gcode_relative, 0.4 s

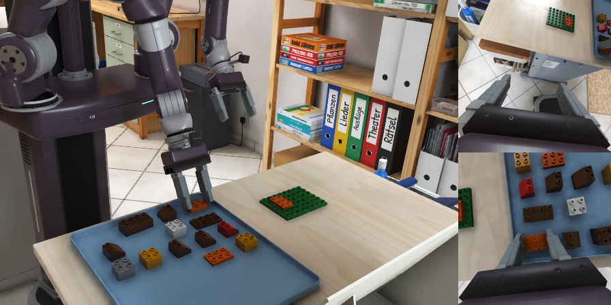R 420 -25 27, 46 -10 -88, -20 -98 1, 47. L 261 312 108, 60 -18 -78, -21 -97 6, 94. Base. Camera 1020 -665 537, -57 71 -41, 77 64 4

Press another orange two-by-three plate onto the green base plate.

T1 G91 G1 X23.7 Y33.6 Z27.9 A0.0 B-0.2 C13.0 S36.6
